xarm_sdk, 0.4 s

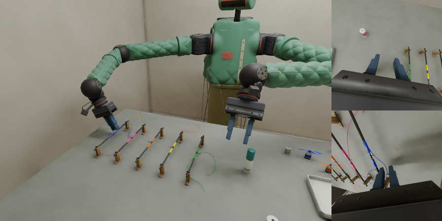R 811 -571 841, 2 41 -91, -23 -89 -41, 13. L 978 -52 960, 58 -19 -79, -31 -95 0, 40. Camera 1506 -152 1304, -87 -21 -44, -22 97 -2
right.set_servo_cartesian([811.2, -571.0, 840.6, -156.0, 4.3, -12.4])
right.set_gripper_position(100)
left.set_servo_cartesian([977.9, -52.1, 960.0, -180.0, -37.9, -18.1])
left.set_gripper_position(309)

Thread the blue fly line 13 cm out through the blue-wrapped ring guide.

right.set_servo_cartesian([811.8, -570.0, 840.1, -156.0, 4.3, -12.4])
right.set_gripper_position(39)
left.set_servo_cartesian([977.9, -51.9, 959.8, -180.0, -38.0, -18.1])
